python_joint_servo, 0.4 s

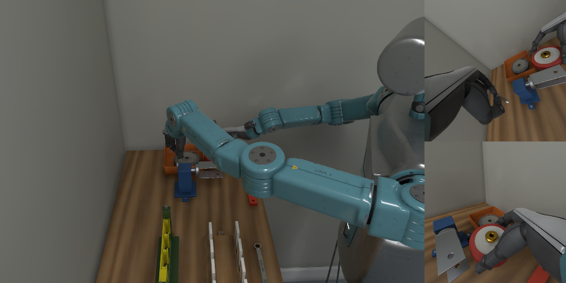R joints 41 48 -46 106 23 -57 100, 579 -227 971, 36 52 -77, 82 -57 0, 94, tips 15 -10 124, 21 99 125, 4 99 125. L joints 94 -4 -80 34 85 -57 -8, 657 -34 1076, 0 0 -100, -73 69 0, 2, tips 18 -34 106, 18 -58 107, 7 -45 63. Torso joints 358. Base. Camera 245 847 1745, 27 -80 -54, -95 -32 0
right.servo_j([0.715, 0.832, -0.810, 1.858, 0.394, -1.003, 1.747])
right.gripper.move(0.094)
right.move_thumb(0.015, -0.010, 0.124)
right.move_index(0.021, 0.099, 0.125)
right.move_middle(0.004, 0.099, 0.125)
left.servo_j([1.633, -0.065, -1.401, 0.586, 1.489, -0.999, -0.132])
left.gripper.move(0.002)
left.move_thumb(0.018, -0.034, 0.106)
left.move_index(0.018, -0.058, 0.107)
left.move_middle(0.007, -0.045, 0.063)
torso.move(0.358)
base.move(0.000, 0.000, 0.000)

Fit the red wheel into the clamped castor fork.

right.servo_j([0.710, 0.799, -0.810, 1.877, 0.378, -1.036, 1.770])
right.gripper.move(0.079)
right.move_thumb(0.015, 0.019, 0.128)
right.move_index(0.020, 0.080, 0.127)
right.move_middle(0.004, 0.088, 0.125)
left.servo_j([1.634, -0.064, -1.401, 0.590, 1.489, -0.999, -0.130])
left.gripper.move(0.000)
left.move_thumb(0.019, -0.038, 0.104)
left.move_index(0.019, -0.052, 0.105)
